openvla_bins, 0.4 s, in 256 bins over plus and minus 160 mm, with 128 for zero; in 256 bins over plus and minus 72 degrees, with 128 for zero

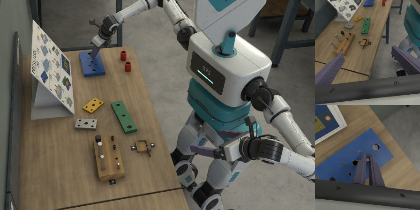R -341 -269 2002, -45 49 75, 49 -57 66, 8. L 175 122 1274, -56 -3 83, 79 -32 53, 128. Base. Camera 1220, 6 -73 -68

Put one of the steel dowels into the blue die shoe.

128 128 128 128 128 128 44 128 128 128 128 128 128 255 128 128 128
